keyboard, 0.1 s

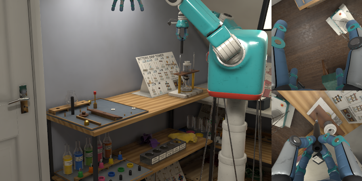R 310 236 2415, 0 100 0, 66 0 75, 11, tips 0 -12 123, 13 0 123, 0 13 123, -12 0 123. L -39 28 1724, 0 100 0, 35 0 94, 126, tips 0 73 123, 73 0 123, 0 -73 123, -73 0 123. Base. Camera 1493, 0 24 97, 100 0 0

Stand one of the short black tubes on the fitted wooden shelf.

R> a1 f1 x11
